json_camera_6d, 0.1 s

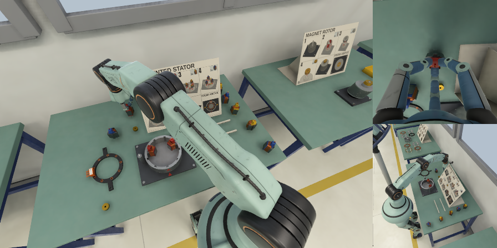R -319 -99 824, -5 41 91, 96 26 -6, 9, tips 0 -14 146, 11 8 146, -9 5 145. Base. Camera 697, 0 -56 -83
{"arm": {"position": [-0.319, -0.099, 0.824], "rotation": [0.260, -0.875, 0.409, 0.964, 0.258, -0.061], "gripper": 0.009, "thumb": [0.000, -0.014, 0.146], "index": [0.011, 0.008, 0.146], "middle": [-0.009, 0.005, 0.145]}, "base": [0.000, 0.000, 0.000]}

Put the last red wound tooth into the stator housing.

{"arm": {"position": [-0.320, -0.099, 0.816], "rotation": [0.233, -0.881, 0.411, 0.971, 0.232, -0.054], "gripper": 0.000, "thumb": [0.000, -0.001, 0.140], "index": [-0.004, -0.003, 0.136], "middle": [0.005, -0.003, 0.136]}, "base": [0.000, 0.000, 0.000]}
